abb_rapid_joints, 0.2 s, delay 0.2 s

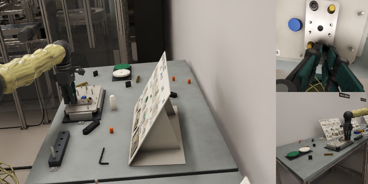R joints 113 76 64 128 -88 -84 90, 553 -368 71, 1 0 -100, -62 -78 0, 12. Torso joints 613. Base. Camera 227 -1653 672, 42 80 -42, 86 -50 -8
MoveAbsJ [113.3,75.7,64.5,128.4,-87.8,-84.0,89.7], vmax, fine, tool0;
g_MoveTo 11.8;
Set_torso [612.8];
Set_base [0.0,0.0,0.0];

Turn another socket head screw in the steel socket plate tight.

MoveAbsJ [114.4,76.9,63.5,128.5,-87.6,-84.2,62.3], vmax, fine, tool0;
g_MoveTo 26.8;
